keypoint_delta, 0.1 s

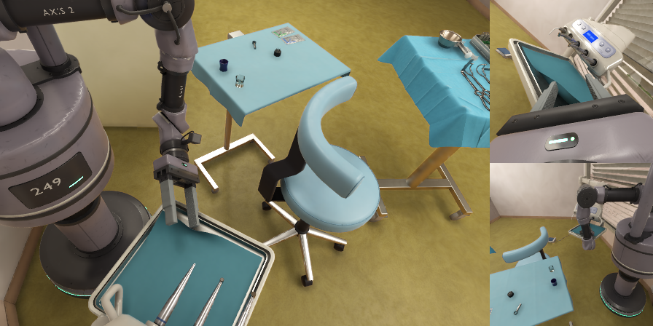R -75 604 282, 23 19 -96, -56 -78 -29, 66. Camera 665, 8 80 60, 99 -11 0

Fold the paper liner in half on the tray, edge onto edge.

R495500497509504507524496503
